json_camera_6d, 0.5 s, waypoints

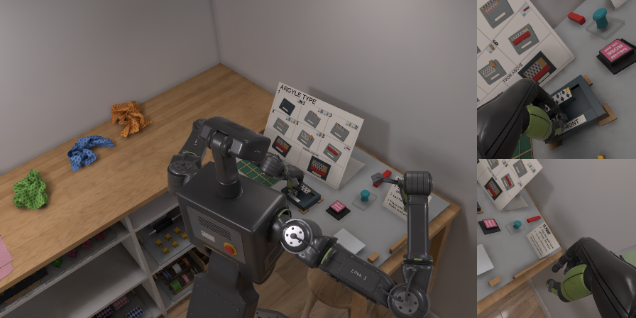R 501 134 1439, 11 73 67, 37 -66 66, 5, tips 15 32 124, 15 61 125, 6 43 74, -10 41 66, -21 39 59. L 220 121 1878, 10 73 68, -75 50 -43, 2, tips 15 -34 124, 16 -57 126, 6 -45 64, -10 -41 58, -22 -41 52. Base. Camera 1438, -11 -73 -67
{"right": {"position": [0.501, 0.134, 1.439], "rotation": [-0.923, -0.175, 0.344, 0.370, -0.655, 0.658], "gripper": 0.005, "thumb": [0.015, 0.032, 0.124], "index": [0.015, 0.061, 0.125], "middle": [0.006, 0.043, 0.074], "ring": [-0.010, 0.041, 0.066], "little": [-0.021, 0.039, 0.059]}, "left": {"position": [0.220, 0.121, 1.878], "rotation": [0.652, 0.468, -0.597, -0.752, 0.499, -0.430], "gripper": 0.002, "thumb": [0.015, -0.034, 0.124], "index": [0.016, -0.057, 0.126], "middle": [0.006, -0.045, 0.064], "ring": [-0.010, -0.041, 0.058], "little": [-0.022, -0.041, 0.052]}, "base": [0.000, 0.000, 0.000]}

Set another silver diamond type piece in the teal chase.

{"right": {"position": [0.501, 0.134, 1.438], "rotation": [-0.923, -0.175, 0.344, 0.370, -0.656, 0.658], "gripper": 0.005, "thumb": [0.015, 0.033, 0.124], "index": [0.015, 0.062, 0.126], "middle": [0.006, 0.043, 0.074], "ring": [-0.010, 0.041, 0.065], "little": [-0.021, 0.039, 0.059]}, "left": {"position": [0.216, 0.123, 1.882], "rotation": [0.651, 0.468, -0.598, -0.753, 0.500, -0.429], "gripper": 0.000, "thumb": [0.015, -0.034, 0.124], "index": [0.016, -0.056, 0.125], "middle": [0.006, -0.045, 0.064], "ring": [-0.011, -0.042, 0.058], "little": [-0.021, -0.040, 0.053]}, "base": [0.000, 0.000, 0.000]}
